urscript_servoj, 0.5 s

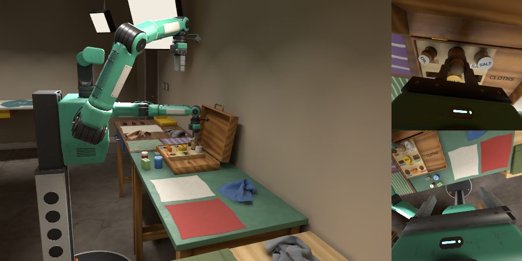R joints 156 9 -125 70 -25 102 -134, 499 -44 606, 0 0 -100, 0 -100 0, 110. L joints 79 43 -76 66 80 -92 22, 725 391 104, 0 0 -100, 0 -100 0, 35. Torso joints 649. Base. Camera 151 -1482 648, 29 93 -24, 96 -29 3
servoj([2.7297, 0.1610, -2.1759, 1.2160, -0.4378, 1.7848, -2.3351]) # right
rq_move(0) # right
servoj([1.3728, 0.7503, -1.3238, 1.1525, 1.3902, -1.6140, 0.3838]) # left
rq_move(175) # left
set_torso([0.649])
set_base([0.000, 0.000, 0.0000])

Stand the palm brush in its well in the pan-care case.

servoj([1.3535, 0.7480, -1.3243, 1.1467, 1.3827, -1.5943, 0.3801]) # left
rq_move(185) # left
set_base([0.000, 0.000, -0.0001])
